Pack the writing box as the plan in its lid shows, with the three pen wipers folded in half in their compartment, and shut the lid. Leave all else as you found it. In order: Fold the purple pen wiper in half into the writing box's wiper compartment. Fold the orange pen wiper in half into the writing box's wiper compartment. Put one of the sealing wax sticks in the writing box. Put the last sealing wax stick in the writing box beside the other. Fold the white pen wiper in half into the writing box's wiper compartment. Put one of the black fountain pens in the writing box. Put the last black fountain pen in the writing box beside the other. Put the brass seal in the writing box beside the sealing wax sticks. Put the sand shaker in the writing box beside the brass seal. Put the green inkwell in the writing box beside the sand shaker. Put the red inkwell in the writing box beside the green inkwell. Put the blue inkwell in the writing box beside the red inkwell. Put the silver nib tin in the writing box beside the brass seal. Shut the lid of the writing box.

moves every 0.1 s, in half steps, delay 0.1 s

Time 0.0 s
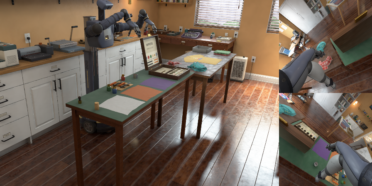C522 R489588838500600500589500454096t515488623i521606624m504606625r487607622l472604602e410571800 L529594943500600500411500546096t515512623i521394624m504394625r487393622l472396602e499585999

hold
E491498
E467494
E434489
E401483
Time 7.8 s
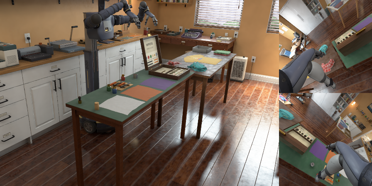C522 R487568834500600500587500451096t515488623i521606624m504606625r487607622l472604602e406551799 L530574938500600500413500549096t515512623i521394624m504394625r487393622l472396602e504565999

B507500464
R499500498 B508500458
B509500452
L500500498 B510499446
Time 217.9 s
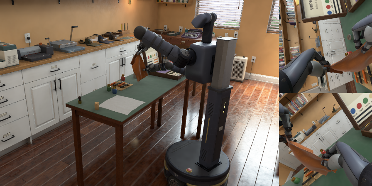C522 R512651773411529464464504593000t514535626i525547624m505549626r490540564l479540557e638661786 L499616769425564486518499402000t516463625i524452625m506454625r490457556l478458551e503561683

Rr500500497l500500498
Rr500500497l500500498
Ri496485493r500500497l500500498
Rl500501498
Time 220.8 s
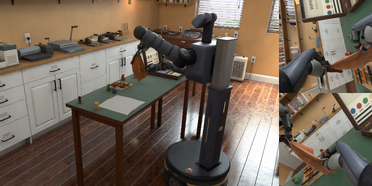C522 R512651773411528464464504593000t514536625i524548625m506548626r490543556l478542551e638661786 L499616769425564486518499402000t516463625i524452625m506454625r490457556l478458551e503561683

hold
R504498501503500497500 L503500500500498497500
R510496503504498495500 L504500501502496494500
R519494508508496491500 L507500501503494490500
R527494511510494485500 L508502499503490484500
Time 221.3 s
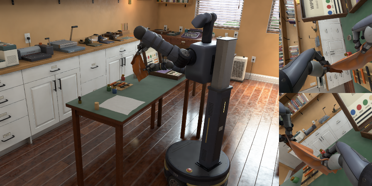C522 R514651774413533464463502593000t514536625i524548625m506548626r490543556l478542551e639660789 L500616769428568485520500402000t516463625i524452625m506454625r490457556l478458551e503561683

R532492515512492482500e515458551 L511504499503488480500
R533490516513490480500 L511506499505486478500
R533488516515488478500 L511506499508486478500
R530488517515488478500 L511508499508486478500
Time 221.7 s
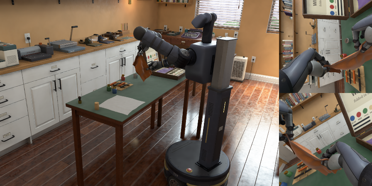C522 R522649777421548462457499590000t514536625i524548625m506548626r490543556l478542551e643651799 L502618768441578481530499405000t516463625i524452625m506454625r490457556l478458551e502562683

R529490518515488478500 L513508497508486478500
R528490520515488478500 L511508496508486478500
R526490518515488478500 L511510496509486479500
R525490520513488480500 L511512499512486479500
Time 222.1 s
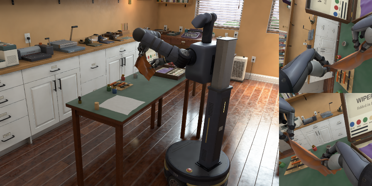C522 R528648781433564462449497586000t514536625i524548625m506548626r490543556l478542551e645641807 L505620768456588481539500408000t516462625i524452625m506454625r490457556l478458551e501565682

R522490520515486481500 L513514497513486480500e493508489
R522488520515486481500 L511512496512486482500
R519488521515486481500 L511512496512488482500
R516490521516486480500e502450522 L513514497513488480500
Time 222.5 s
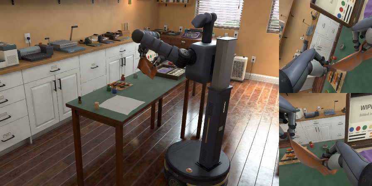C522 R533646785446576464440496580000t514536625i524548625m506548626r490543556l478542551e647631812 L508623767471595486549502413000t516462625i524452625m506454625r490457556l478458551e499567680

R513488518518486481500 L511514496513486480500
R513486518518486484500 L511514496514486483500
R512488520518486484500 L512514494514486483500
R511486519518486484500 L512514494514488483500
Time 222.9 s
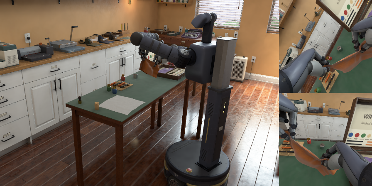C522 R537644789460587470432494573000t514536625i524548625m506548626r490543556l478542551e647622815 L512627767485599493558503418000t516462625i524452625m506454625r490457556l478458551e497571677

R509484518518486484500 L511512496515488484500
R509484515518486484500 L511514496517486483500
R507484513520486485500 L512514494517486483500
R506486512518486487500 L512514494517486485500e493514479
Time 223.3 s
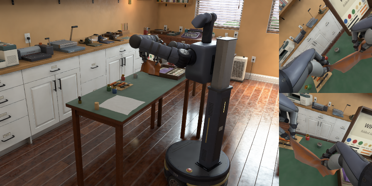C522 R539641793473594479424493564000t514536625i524548625m506548626r490543556l478542551e645615816 L514630766498600504566505425000t516462625i524452625m506454625r490457556l478458551e495575673

R504486511518486487500 L512514494517488485500e495514481
R504484511521486486500 L514514496517488485500e493516479
R502484510521486486500 L512514494518486487500
R501484508520486488500 L512514494518486487500
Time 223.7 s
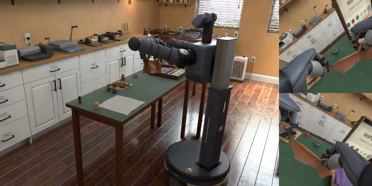C522 R540638796484598491417492555000t514536625i524548625m506548626r490543556l478542551e642609817 L518633766507598518573507433000t516462625i524452625m506454625r490457556l478458551e494578669

R498486509518486491500 L511514496517488488500
R499488507516488493500 L511512496513490490500
R499492504512492494500 L508508496509494492500
R499494502508496496500 L504504498505496497500
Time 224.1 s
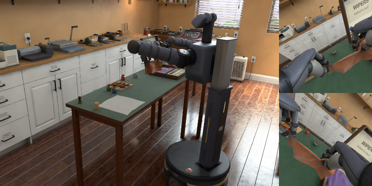C522 R540636798491600501412491547000t514536625i524548625m506548626r490543556l478542551e640605817 L520635766512595528579508439000t516462625i524452625m506454625r490457556l478458551e493582667

L501502498503498500500
hold
hold
hold
hold
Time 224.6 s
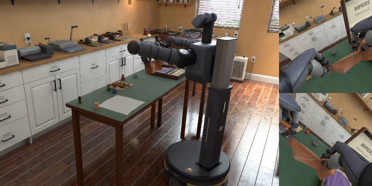C522 R540635798491600503412491546000t514536625i524548625m506548626r490543556l478542551e639604816 L520635766512595529579509440000t516462625i524452625m506454625r490457556l478458551e493583667

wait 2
R504498508 L503500505
R510498516502498501500 L509500515
R517500529e528498507 L517500529502500501500
R523500542502496504500e541496510 L523500542502500504500
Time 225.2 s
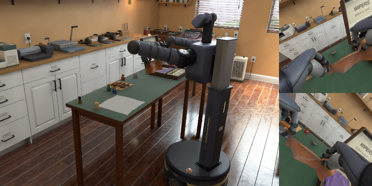C522 R541635800491600503411491545000t514536625i524548625m506548626r490543556l478542551e643604817 L521635768512595529579509440000t516462625i524452625m506454625r490457556l478458551e493582671

R527500555501496506500 L527500553503500505500e510490567
R531500561502496507500 L529500559503500505500e514488573
R530498562503496505500 L530498562503500505500
R530502562503496505500 L530500562503500505500
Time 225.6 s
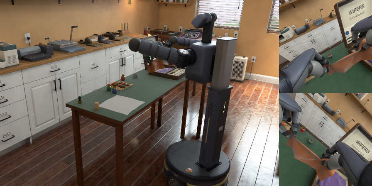C522 R547635812487599504411486543000t514536625i524548625m506548626r490543556l478542551e654605819 L527635779509595531579513440000t516462625i524452625m506454625r490457556l478458551e496580686

R525500564502496507500 L527500563505500507500
R525500564502496507500 L525500561505500507500
R525500564502496507500 L525500561505500507500e527496563
R525500564502496507500 L524500563505500507500
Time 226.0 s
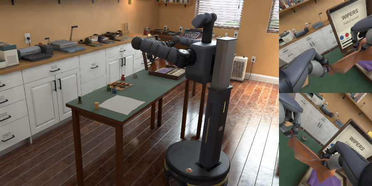C522 R552635825483598506410482540000t514536625i524548625m506548626r490543556l478542551e663607819 L532636793505594534578518440000t516462625i524452625m506454625r490457556l478458551e501580700

R525500564505496507500 L524498563505500507500
R524500563505496507500 L522500562505500507500
R521502563502496507500 L520502562505500507500
R520504565502496507500 L518504563505500507500e535504552
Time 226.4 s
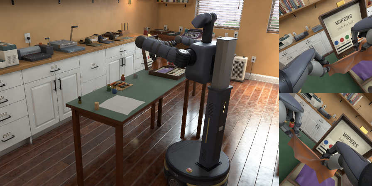C522 R557635839478597507410477536000t514536625i524548625m506548626r490543556l478542551e669608819 L537636806500593536577523441000t516462625i524452625m506454625r490457556l478458551e508582713

R519508566504496508500 L517506565505500507500
R519510566504496508500 L515508564507500508500
R516512567504496508500 L513512564508500506500
R513512567504494508500 L511514566507502508500
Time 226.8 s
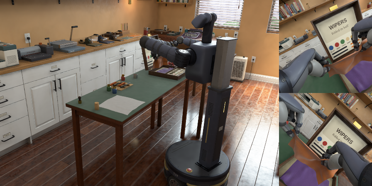C522 R561637853472596508410471533000t514536625i524548625m506548626r490543556l478542551e671610818 L541637820495592540576529442000t516462625i524452625m506454625r490457556l478458551e516584724

R510516567504494508500 L509514566507500508500e545518546
R510514567502496510500 L509514566507500508500e544518541
R510514562502496510500 L506514559507500508500e542520537
R507512552504496508500 L505514551505500507500
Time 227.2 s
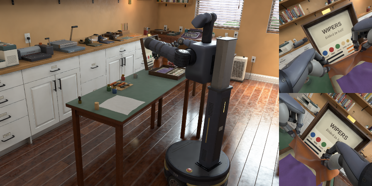C522 R563640867466593509411465529000t514536625i524548625m506548626r490543556l478542551e669614818 L543640835491590543574535443000t516462625i524452625m506454625r490457556l478458551e526589733

R504510537503498505500 L502508535505500504500
R502506520 L499504520503500503500e511518509
R501500508502500501500 L497502507e502518504
L496500502502500501500e498506499
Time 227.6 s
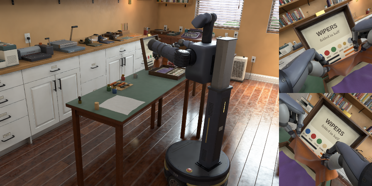C522 R563642874462592510412461527000t514536625i524548625m506548626r490543556l478542551e666616818 L544642842488588545573538444000t516462625i524452625m506454625r490457556l478458551e530592736

Le498500499
hold
hold
hold
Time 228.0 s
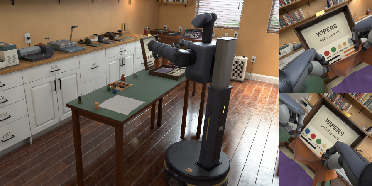C522 R563642874462592510412461527000t514536625i524548625m506548626r490543556l478542551e666616818 L544642842488588546573539444000t516462625i524452625m506454625r490457556l478458551e530592736

hold
hold
hold
hold
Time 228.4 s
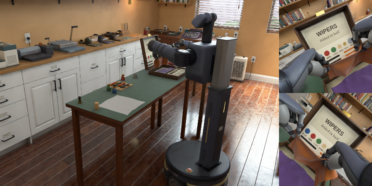C522 R563642874462592510412461527000t514536625i524548625m506548626r490543556l478542551e666616818 L543642842488588546573539444000t516462625i524452625m506454625r490457556l478458551e530593736

R500500500
hold
hold
hold
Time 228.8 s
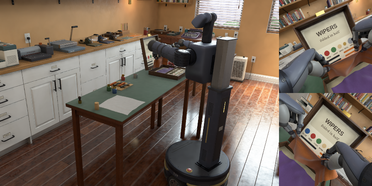C522 R563642874462592510412461527000t514536625i524548625m506548626r490543556l478542551e666616818 L543642842488588546573539444000t516462625i524452625m506454625r490457556l478458551e530593736

hold
hold
R496500502503498500500 L498500499500498500500
R489500504504496498500 L498500499500496500500e498514499
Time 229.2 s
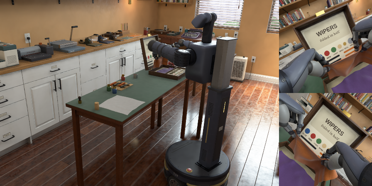C522 R563642874462592510412461527000t514536625i524548625m506548626r490543556l478542551e666616818 L543642842488588546573539444000t516462625i524452625m506454625r490457556l478458551e530593736

R481502508508492496500 L497502500500494500500e503522505
R473502511511490496500 L496504502500490500500e508524506
R469506513512488494500 L496508502500488500500e512518507
R470512512512488494500 L497512500502490501500e511524509
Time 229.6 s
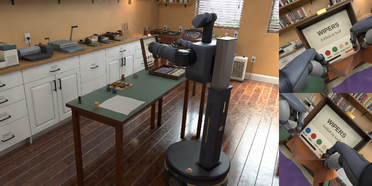C522 R558643877464592514409462518000t515536625i524548625m506548626r490543556l478542551e658615818 L543643842485588545577539449000t516462625i524452625m506454625r490457556l478458551e531597737

R478514508510492498500e473502496 L497516500502492501500e509524505
R487516507507496498500e478502498 L497518500500492500500e510526503
R493524505504498501500e488510496 L500522500500494500500e506532505
R499530502 L501526498502496501500e506540502
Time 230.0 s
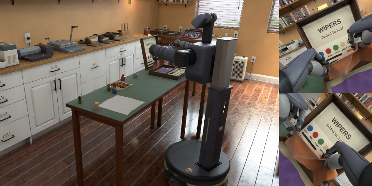C522 R554647878465592517408462512000t515536625i524548625m506548626r490543556l478542551e653616817 L542647842482588544580539454000t516463625i524452625m506454625r490457556l478458551e533603738

R500534500500500503500 L501530498e503546497
R502530501500500503500 L501530498502500501500e503542497
R508526496500504503500 L504526495e503534497
R519522489500508503500 L509522492502504501500e498530496
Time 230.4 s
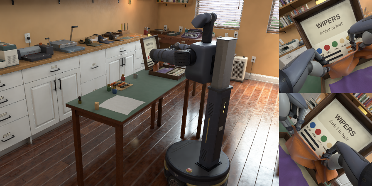C522 R555653878463591517409461513000t515536625i524548625m506548626r490543556l478542551e654620817 L542653842481588544580540455000t516463625i524452625m506454625r490457556l478458551e534611738

R527516486499510502500 L514518488502506501500e492526491
R532514482499512502500 L517518488500508500500e492524491
R529514483499510502500 L517518488500506500500
R528516484499508502500 L514518488500506500500
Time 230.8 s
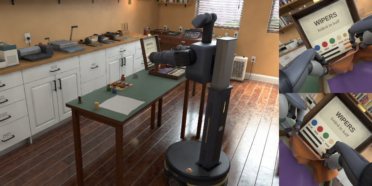C522 R561657875463591520411460520000t515536625i524548625m506548626r490543556l478542551e665622817 L546657840483587545577541451000t516463625i524452625m506454625r490457556l478458551e533616736

R527518486497508500500 L514518488
R527520486497508500500 L513518490500504500500e498522493
R524518486497506500500 L516516490500504500500e499526492
R523518488497506500500 L516516490500504500500e501524493
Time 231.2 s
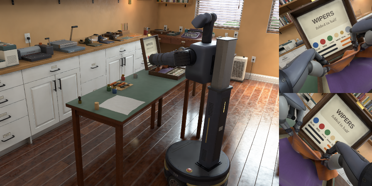C522 R566661872464591520412460526000t515536625i524548625m506548626r490543556l478542551e672623816 L549661838484588546576540449000t516463625i524452625m506454625r490457556l478458551e532620735

R523518488497506500500 L516516490500504500500e501520493
R524520486499506502500 L516518490500504500500e499516494
R523520488499506502500 L516520490500504500500e498512493
R523522488497506500500 L516520490500504500500e499512494
